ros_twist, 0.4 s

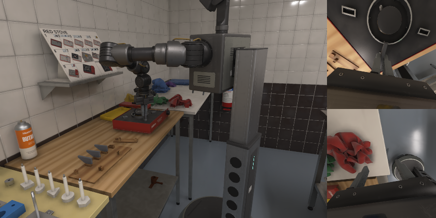R 403 -382 133, 16 -6 -98, -93 -34 -13, 76. L 431 215 108, 8 -4 -100, -42 -91 1, 7. Camera -444 1059 513, 62 -73 -30, -77 -64 -2

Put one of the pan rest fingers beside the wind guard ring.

right_twist: {linear: {x: 0.000, y: 0.000, z: 0.000}, angular: {x: 0.00, y: 0.00, z: 0.00}}
right_gripper: {position: 0.076}
left_twist: {linear: {x: 0.001, y: 0.000, z: -0.022}, angular: {x: 0.00, y: 0.00, z: 0.00}}
left_gripper: {position: 0.000}
